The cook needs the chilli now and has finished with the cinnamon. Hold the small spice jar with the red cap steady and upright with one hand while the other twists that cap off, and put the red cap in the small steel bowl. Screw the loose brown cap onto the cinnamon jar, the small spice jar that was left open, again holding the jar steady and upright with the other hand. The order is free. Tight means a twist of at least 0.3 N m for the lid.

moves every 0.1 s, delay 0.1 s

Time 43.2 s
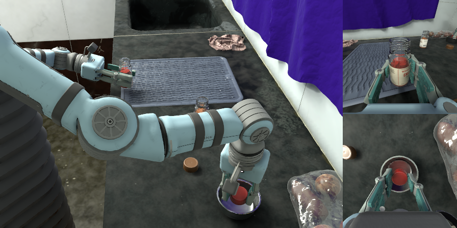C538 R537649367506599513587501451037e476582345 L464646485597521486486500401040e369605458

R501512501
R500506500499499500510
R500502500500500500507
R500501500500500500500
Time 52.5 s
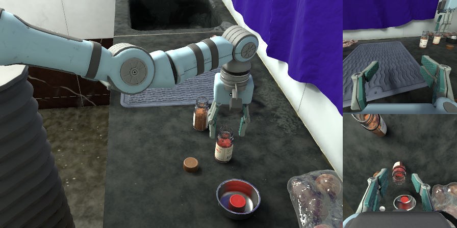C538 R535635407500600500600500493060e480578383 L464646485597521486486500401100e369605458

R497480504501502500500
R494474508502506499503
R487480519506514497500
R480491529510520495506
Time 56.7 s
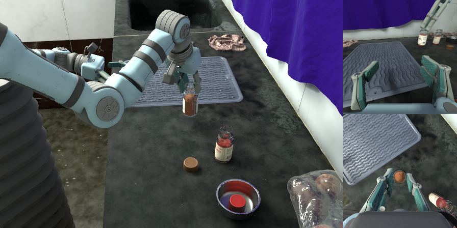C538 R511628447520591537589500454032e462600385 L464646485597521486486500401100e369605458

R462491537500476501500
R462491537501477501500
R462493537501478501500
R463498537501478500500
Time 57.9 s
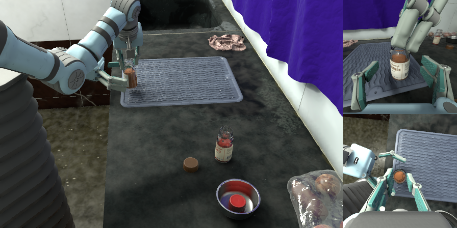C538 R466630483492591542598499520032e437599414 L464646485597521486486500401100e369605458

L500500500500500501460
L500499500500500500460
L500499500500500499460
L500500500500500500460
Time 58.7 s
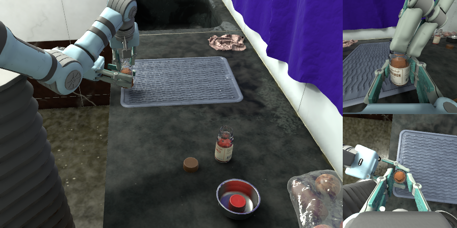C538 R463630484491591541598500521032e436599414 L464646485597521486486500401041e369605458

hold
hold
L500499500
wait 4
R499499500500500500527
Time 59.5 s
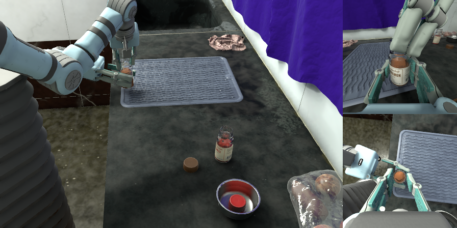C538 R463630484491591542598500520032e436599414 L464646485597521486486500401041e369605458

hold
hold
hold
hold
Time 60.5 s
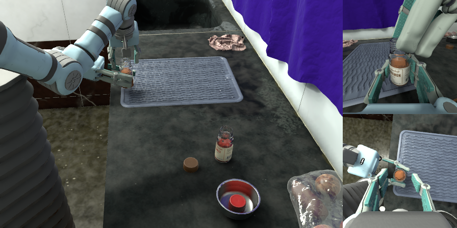C538 R463628483491591542598500520060e436600414 L464646485597521486486500401041e369605458

R523500464496498498500
R530509456495498497503
R532514453494497497500
R532514451493496497500
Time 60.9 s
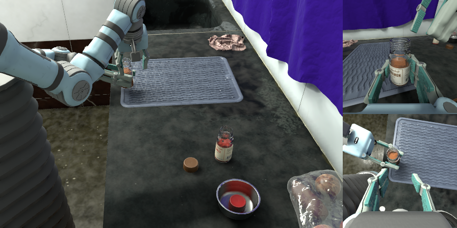C538 R470627471493592538598498522060e443603405 L464646485597521486485500401041e369605458

R531513450492495497500
R530512450492495497500
R530510450492495497500
R530509450492495497500
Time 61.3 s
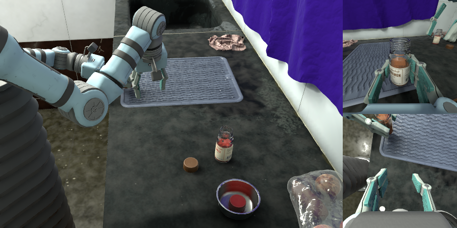C538 R486633447496596528596496529063e454605389 L464646485597521486485500401041e369605458

R530509449491495497500
R529508449491494497503
R528506449491494497500
R527506449490494497500
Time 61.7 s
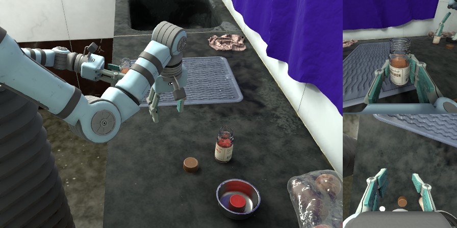C538 R499637425498599516593496538063e463602374 L464646485597521486485500401041e369605458

R525505452491494498500
R523504456492495499500
R517503467494496499500
R511502479495497499500
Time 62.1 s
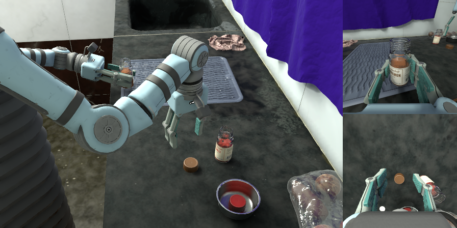C538 R510639405499600504589499546066e469597361 L464646485597521486485500401041e369605458

R504501490
R501500497
hold
hold
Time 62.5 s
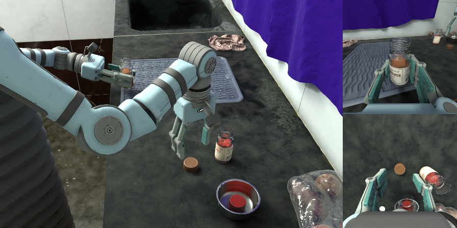C538 R513640399499600500588501548066e470595359 L464646485597521486486500401041e369605458

hold
R500506500500500499497
R500514500
R499524499500500500494
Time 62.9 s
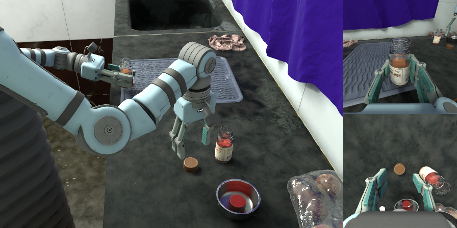C538 R513641399500600500588500548064e470596359 L464646485597521486486500401041e369605458

R499530499
R500527500
R499521500
R499512500
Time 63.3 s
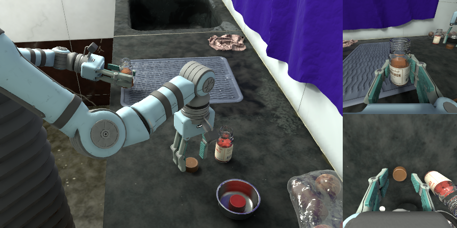C538 R513653399499600500587501548058e467599361 L464646485597521486486500401041e369605458

R499506500
R500502500
hold
R500500500
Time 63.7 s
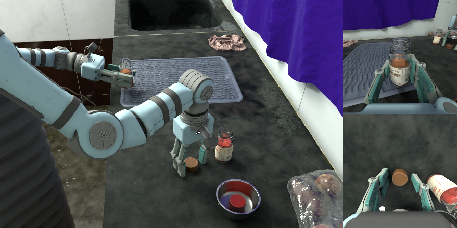C538 R513656399500600500588500548058e466600362 L464646485597521486486500401041e369605458

R500500500500500500460
R499500500500500500460
R499499500500500500460
R500500499500500500460
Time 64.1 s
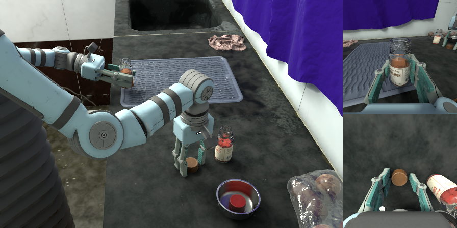C538 R513656399500600500588500548040e466600362 L464646485597521486486500401041e369605458

hold
hold
hold
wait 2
R499495500
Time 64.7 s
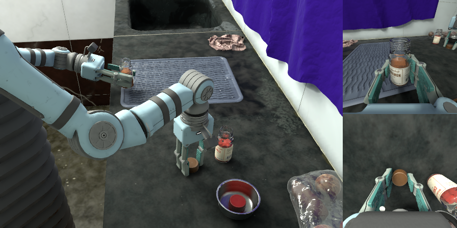C538 R513656399500600500588500548037e466600361 L464646485597521486486500401041e369605458

R499490502500499500500
R496484509502496500500
R491479520503491501500
R484480535505485501500
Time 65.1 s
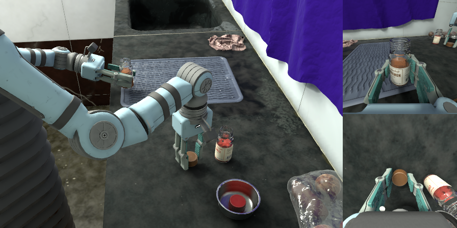C538 R512651401500600501585499552037e466600361 L464646485597521486486500401041e369605458

R478483547507479501500
R476485552508477500500
R475484553508476500500
R475483552509476499500
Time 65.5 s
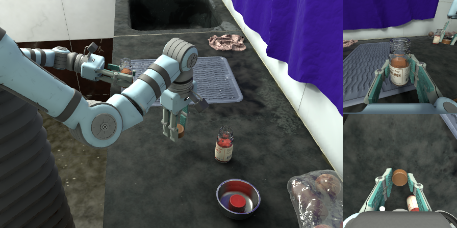C538 R502644421498599511565493575037e464602371 L464646485597521486486500401041e369605458

R475483551509477499500
R474482551509477498500
R474481550509477498500
R473479549508477497500
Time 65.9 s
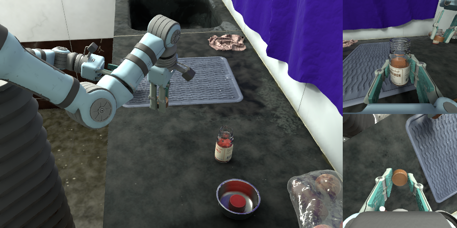C538 R492636443495598521535482592037e458603387 L464646485597521486486500401041e369605458

R472479548507477496500
R471479547507477496500
R470480546506476495500
R468483543503475494500
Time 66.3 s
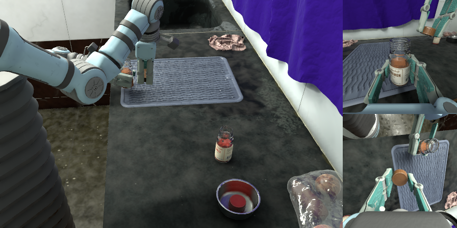C538 R479627465492596528499472596037e451599404 L464646485597521486486500401041e369605458

R467487539501476494500
R472491531500480495500
R479495522499485496500
R487497513499490498500
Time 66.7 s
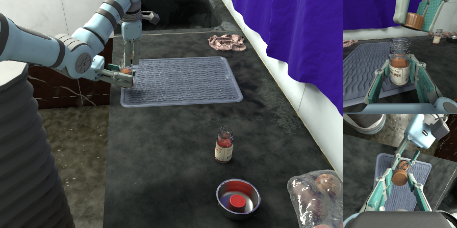C538 R466622480491596525466473590037e442592419 L464646486597521486486500401041e369605458

R493499506500495499500
hold
R499500500
hold
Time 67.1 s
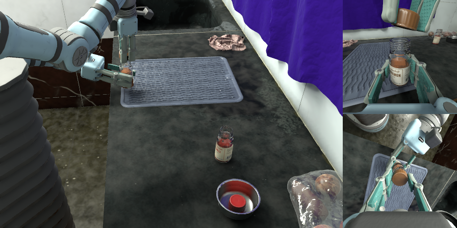C538 R464622483491597524459474587037e439589422 L464646485597521486486500401041e369605458

hold
R500504500
R500509499
R500509499
R500507500
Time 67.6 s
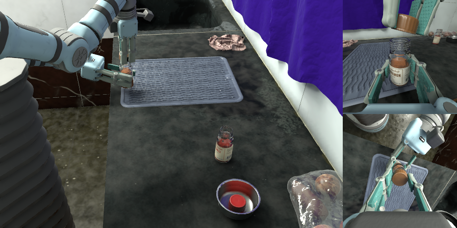C538 R463624483490597524459474588037e439590422 L464646485597521486486500401041e369605458

R500505503
R500502506
R497500505
R494500504500500499500
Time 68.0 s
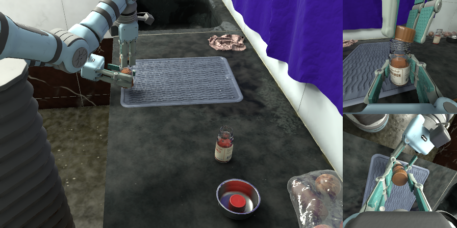C538 R464626484490597524459474588037e439589422 L464646486597521486486500401041e369605458

R496500504494500497500
R499500504487500495500
R499501505485500494500
R499501504487500494500
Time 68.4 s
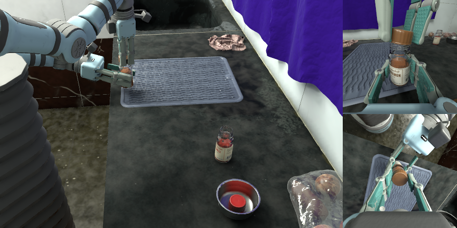C538 R462627485493598516458482589037e438583426 L464646486597520486486499401041e369605458

R500503501493500496500
R501505498
R501504497500500500500
hold
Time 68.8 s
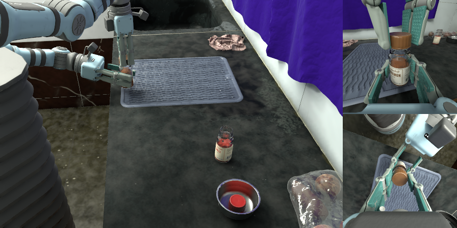C538 R462629486500600500458500591037e438575431 L464646486597521486486500401041e369605458

hold
R500500500
hold
R500500500500501500500
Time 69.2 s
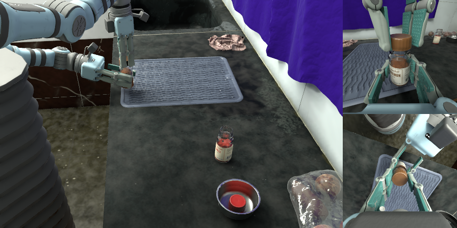C538 R462629486500600500458500591037e438575431 L464646485597521486486500401041e369605458

R500500500500508500500
R500501500500518500500
R500501500500530500500
R500501500500541500500
